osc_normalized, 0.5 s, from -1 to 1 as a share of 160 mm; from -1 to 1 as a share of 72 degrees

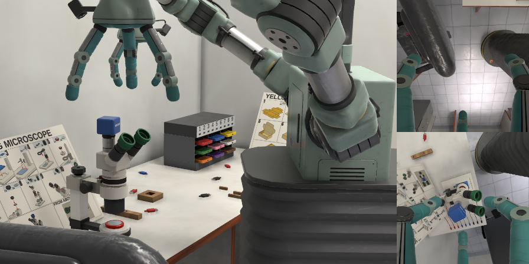R 468 -149 447, 1 -1 -100, -22 97 -1, 80, tips 0 -48 147, 41 24 146, -42 24 147. L 426 421 505, -1 0 -100, 0 -100 0, 142, tips 0 82 147, 71 -41 147, -71 -41 147. Base. Camera 317 1349 638, 0 -98 -21, -100 0 2

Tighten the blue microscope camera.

[-0.336, -0.168, 0.097, 0.000, 0.000, 0.000, -0.13, 0.000, 0.000, 0.000, 0.000, 0.000, 0.000, 0.000, 0.000, 0.000, 0.000, -0.003, 0.001, 0.000, 0.000, 0.000, -1.00, 0.000, 0.000, 0.000, 0.000, 0.000, 0.000, 0.000, 0.000, 0.000, 0.000, 0.000, 0.000]
